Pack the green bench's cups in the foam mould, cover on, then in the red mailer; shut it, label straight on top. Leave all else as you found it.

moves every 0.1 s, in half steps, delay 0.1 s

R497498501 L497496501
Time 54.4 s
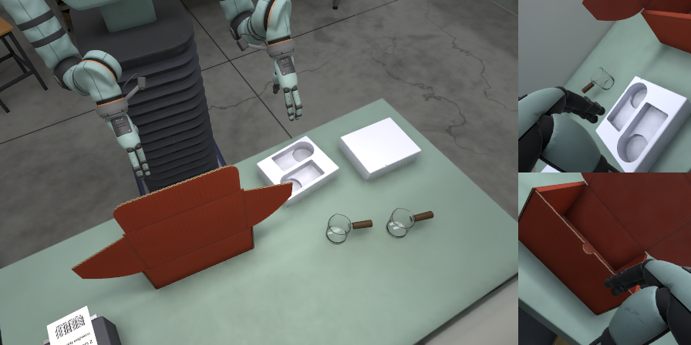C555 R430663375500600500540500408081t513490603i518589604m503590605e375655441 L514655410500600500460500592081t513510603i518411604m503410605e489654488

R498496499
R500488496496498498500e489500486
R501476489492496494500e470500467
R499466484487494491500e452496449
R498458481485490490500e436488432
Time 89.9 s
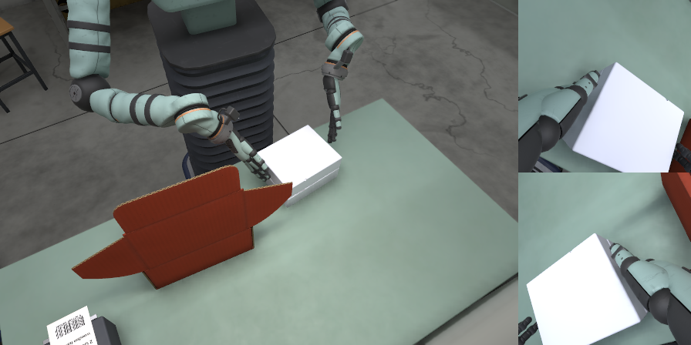C555 R504663386582529549507581441024t546587562i522618585m504629585e400644410 L531663404424529442448419528026t547413563i522379581m504371586e553653508

R530496502 L530496502 B494486500
R530496502i500499500 L530496502 B494486500
R530498499i500502497 L530498499 B494486500
R525498499 L527498500 B494487500
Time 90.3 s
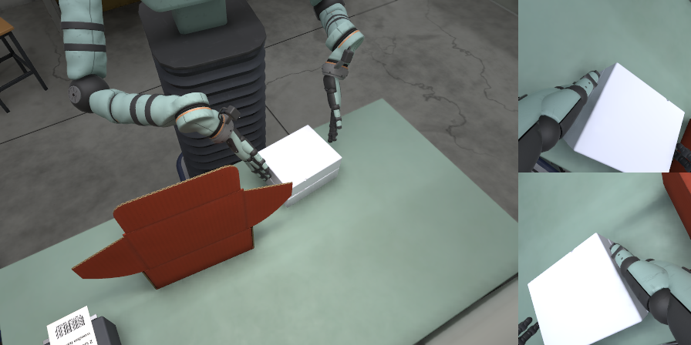C555 R504663386582529549507581441023t546587562i522617586m504629585e399644409 L531663404424529442448419528026t547413563i522379581m504371586e550651509

R524496501 L524498501 B495488500
R521498502 L522496500 B495489500
R520496501 L521496499 B496490500
R518496500 L520498501 B496491500
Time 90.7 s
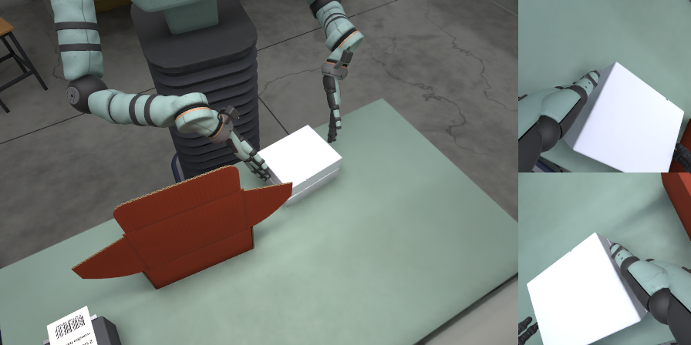C555 R504663386582529549507581441024t546587562i522618585m504629585e398643408 L531663404424529442448419528026t547413563i522379581m504371586e548649509

R515498501 L515498501 B497493500
R511498501 L511496501 B498495500
R508496502 L508498502 B498496500
R506496501 B499497500
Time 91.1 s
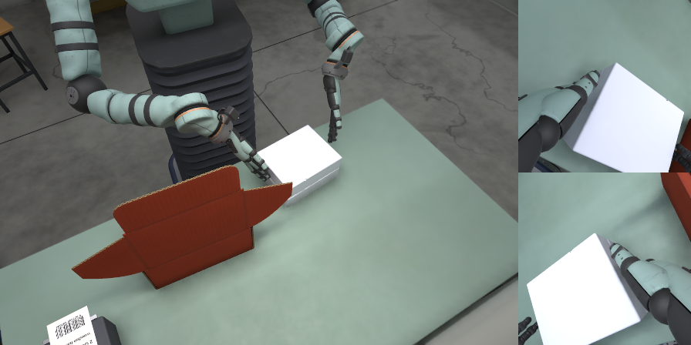C555 R504663386582529549507581441024t546587562i522618585m504629585e398643408 L531663404424529442448419528026t547413563i522379581m504371586e546648509

hold
R499498502 L499496502
hold
hold
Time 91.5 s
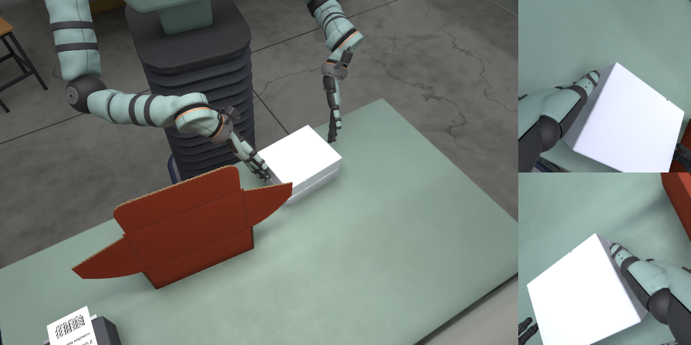C555 R504664386582529549507581441024t546587562i522618585m504629585e398643408 L531663404424529442448419528026t547413563i522379581m504371586e546648509

hold
Ri500499500
Ri501502497
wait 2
R502510501499506502500i500503496 L492510494501492498500
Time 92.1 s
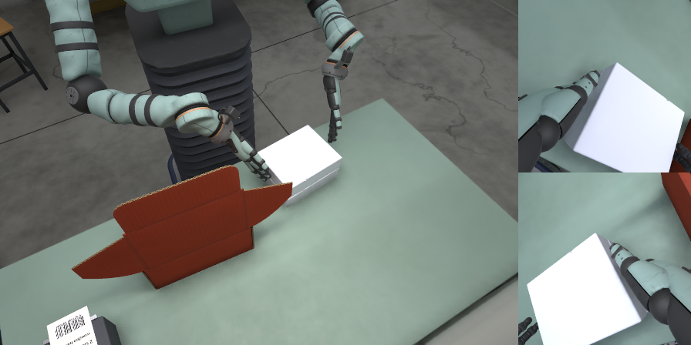C555 R504663386582529549507581441024t546587562i523618585m504629585e398643408 L531663404424529442448419528026t547413563i522379581m504371586e546648509

R507524499499514502500 L487524486501484498500
R512528499499518502500 L487530482501482498500
R513526500499516502500 L488528483502484496500
R515518505499510502500 L487518486501490498500
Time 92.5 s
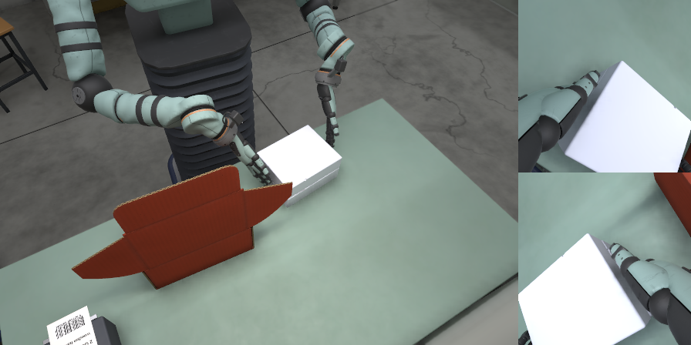C555 R507670385587530539499580440024t546587562i522618585m504629585e401645412 L529670400432531434444420521026t547413563i522379581m504371586e539652507

R515510510 L484510487
R516502513 L483502489
R514498512 L482498491
R508498511i500502497 Li500501501m500500499
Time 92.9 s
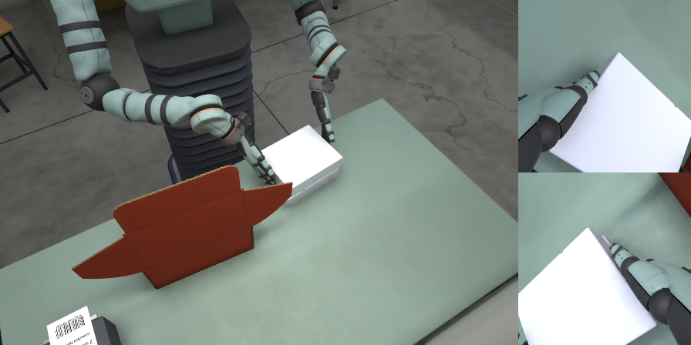C555 R510671387587531537497580440026t546587562i522620582m504631583e404646413 L526671398433531432443420519028t547413563i523377578m504369584e536654505

Ri500498502m500498503 L492496498i500502502m500501501
Ri500500499m499497504 Lm500502503
Ri500500499 Li500503503m500502503
R503494504i500501498m499498503 L494494499i500503504m500503503
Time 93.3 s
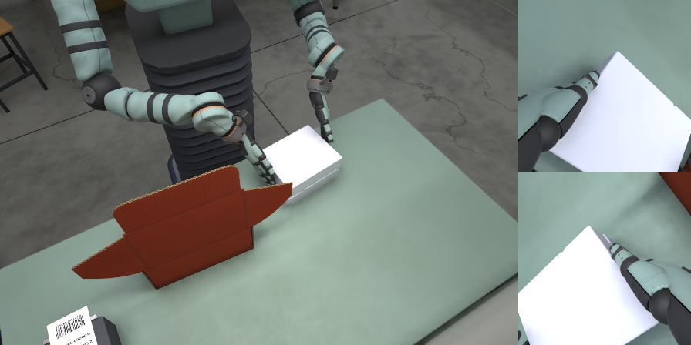C555 R510671387587532537496580439026t546587562i523621581m504631583e404646413 L526671398434532432443420519027t547413563i523378579m504369583e536654505

R501480503i500500498m499497503 L492480498i500503503m500504505
R499464502i499497502 L489464495i500503502m500506506
R495444502i500499499 L488446494i500503502m500506506
R493430501502500496500i500497501m500494506 L484430492497504501500i500502501m500502501
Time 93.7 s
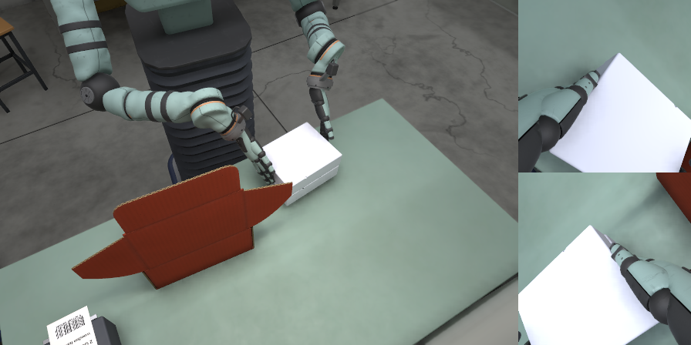C555 R510665386587532536496580440027t546587562i522621580m503632582e404645411 L525665397434532432442420518025t547413563i522380582m503372587e538653503

R491426500i500499499m500495506 L482424491i500502500m501501500
R490428497m501493508 L479426489m501501499
R483432494502498496500i500498500m501493508 L474432485498504504500i501501498m501501499
R475438487502500496500m501492509 L468440479498506504500m501502500
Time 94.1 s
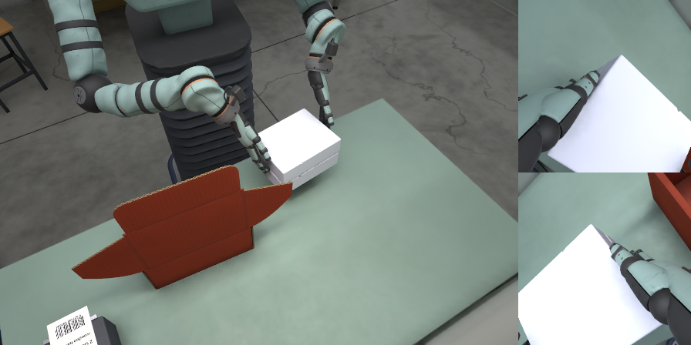C555 R507650384588532535495580440027t546587562i522622578m503631582e402641406 L522650395434532433442421519025t547413563i523380581m503371586e543651495

R464446482502500496500i500498502m501494507 L457448474i501498496m501502500
R455452475502502496500i500499503m501494507 L447452468496506503500i500501501m501504502
R442462468501502498500i500499503m501493507 L437460461497508501500m500505503e481496432
R432470461501502498500i500498503m501493508 L430470453499508502500i499502504m500505505
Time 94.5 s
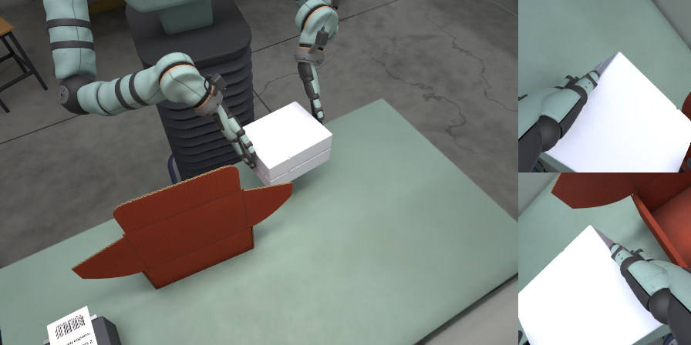C555 R497641378589532533493580440026t546587562i522621579m504629585e395637402 L512641388431532435443421521027t547413563i523379578m504369581e542649482

R426476456502504496500i500498503 L421476448498508504500i499502504
R423482454502504496500i500498503 L417480447498508504500m500505506e450496430
R423486454501502498500 L420484446499508502500i499503504m501506507e442496433
R426486456501502498500i500497504 L419488448499508502500i500503504m501506508
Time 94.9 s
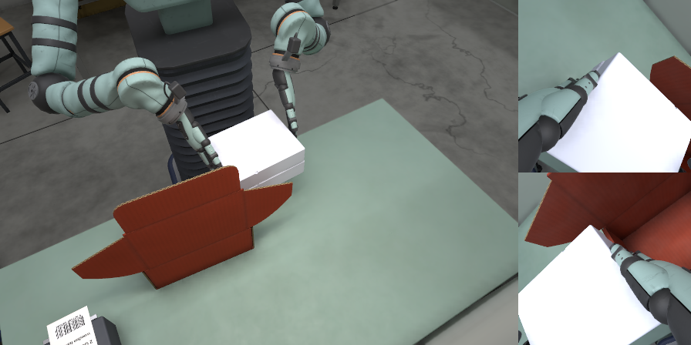C555 R480638367590532529491580440026t546587562i522621580m504629586e381634400 L496638376428532438444420523027t547413563i522379579m503369581e533648467

R428490457501504498500i500498502 L422490447497508501500i500503504m501506508
R431494456501504498500i500497503e457494510 L423492448496508503500i500504505m501506508
R433496455500504496500i500497503 L425496449498508504500i500502503m501507508
R437500457500504496500i500495505 L428500448498508504500i500504504m501507508
